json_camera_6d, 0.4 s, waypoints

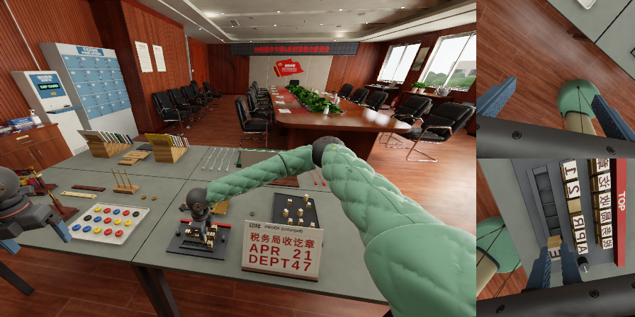R -151 334 717, -1 88 48, 14 -48 87, 15. L -563 241 472, 0 87 48, 96 -14 25, 110. Camera 735, 1 -88 -48
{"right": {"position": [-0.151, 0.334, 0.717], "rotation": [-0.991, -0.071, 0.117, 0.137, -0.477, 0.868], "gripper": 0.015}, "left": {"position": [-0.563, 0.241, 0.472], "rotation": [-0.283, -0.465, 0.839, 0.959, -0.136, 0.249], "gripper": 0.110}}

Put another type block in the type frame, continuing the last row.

{"right": {"position": [-0.149, 0.366, 0.736], "rotation": [-0.990, -0.071, 0.118, 0.138, -0.477, 0.868], "gripper": 0.000}, "left": {"position": [-0.563, 0.241, 0.473], "rotation": [-0.284, -0.464, 0.839, 0.959, -0.135, 0.250], "gripper": 0.110}}
